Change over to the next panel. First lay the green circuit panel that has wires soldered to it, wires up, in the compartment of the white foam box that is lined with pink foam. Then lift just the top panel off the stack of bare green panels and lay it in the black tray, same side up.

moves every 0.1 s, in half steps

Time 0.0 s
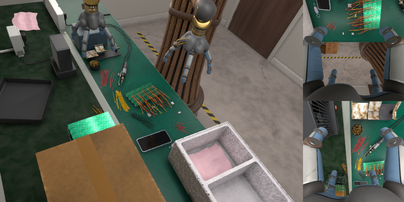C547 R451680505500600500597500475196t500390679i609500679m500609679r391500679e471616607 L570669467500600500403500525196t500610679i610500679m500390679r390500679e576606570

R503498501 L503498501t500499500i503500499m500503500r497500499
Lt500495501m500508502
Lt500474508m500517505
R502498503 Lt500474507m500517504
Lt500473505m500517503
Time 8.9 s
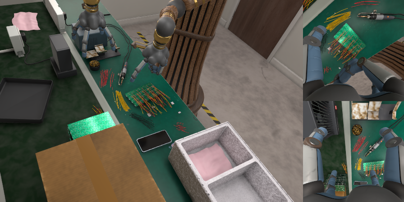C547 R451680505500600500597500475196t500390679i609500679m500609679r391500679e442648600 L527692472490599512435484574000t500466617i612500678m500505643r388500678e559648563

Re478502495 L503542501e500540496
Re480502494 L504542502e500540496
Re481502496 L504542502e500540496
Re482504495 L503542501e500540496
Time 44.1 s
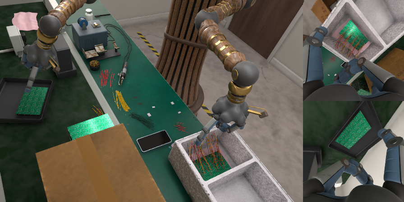C547 R391694450459591497409459494000t500534616i605500679m500494642r396500679e438638556 L597677375507599486543484411000t500466616i609500680m500505642r390500679e583620489

hold
hold
hold
hold
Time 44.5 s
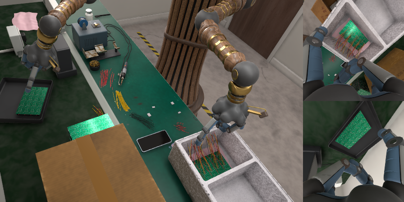C547 R391694450459591497409459494000t500534616i605500679m500494642r396500679e438638556 L597677375507599486543484411000t500466616i609500680m500505642r390500679e583620489

done
